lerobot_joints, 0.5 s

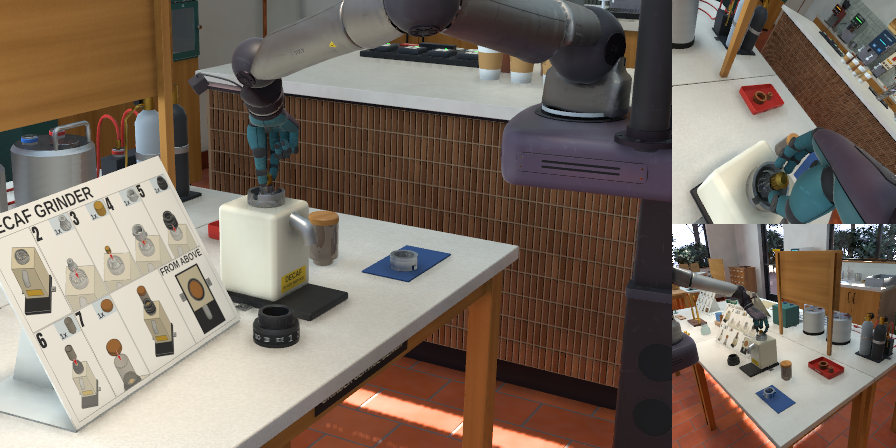R joints -61 75 -68 89 -144 -53 -108, 570 74 219, -2 0 -100, 26 -97 -1, 29, tips 15 25 124, 24 69 126, 6 69 125, -10 40 66, -21 39 60. Torso joints 846. Base. Camera -216 1616 675, 37 -88 -30, -92 -39 1
{"j1.pos": -61.3, "j2.pos": 75.1, "j3.pos": -68.3, "j4.pos": 88.7, "j5.pos": -143.8, "j6.pos": -52.7, "j7.pos": -108.1, "grip.pos": 30, "thumb_x.pos": 14.7, "thumb_y.pos": 25.0, "thumb_z.pos": 124.0, "index_x.pos": 23.9, "index_y.pos": 68.5, "index_z.pos": 125.6, "middle_x.pos": 6.5, "middle_y.pos": 69.4, "middle_z.pos": 124.9, "ring_x.pos": -9.8, "ring_y.pos": 40.3, "ring_z.pos": 66.0, "little_x.pos": -21.1, "little_y.pos": 39.3, "little_z.pos": 59.5, "t1.pos": 845.9, "forward.pos": 0.0, "left.pos": 0.0, "turn_left.pos": 0.0}

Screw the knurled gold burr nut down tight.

{"j1.pos": -61.8, "j2.pos": 65.5, "j3.pos": -60.7, "j4.pos": 100.5, "j5.pos": -143.5, "j6.pos": -27.5, "j7.pos": -133.6, "grip.pos": 16, "thumb_x.pos": 14.8, "thumb_y.pos": 32.2, "thumb_z.pos": 124.5, "index_x.pos": 24.0, "index_y.pos": 59.6, "index_z.pos": 125.7, "middle_x.pos": 6.5, "middle_y.pos": 62.1, "middle_z.pos": 125.5, "ring_x.pos": -9.8, "ring_y.pos": 40.4, "ring_z.pos": 65.9, "little_x.pos": -21.5, "little_y.pos": 39.2, "little_z.pos": 59.1, "t1.pos": 845.8, "forward.pos": -0.1, "left.pos": -0.1, "turn_left.pos": 0.0}
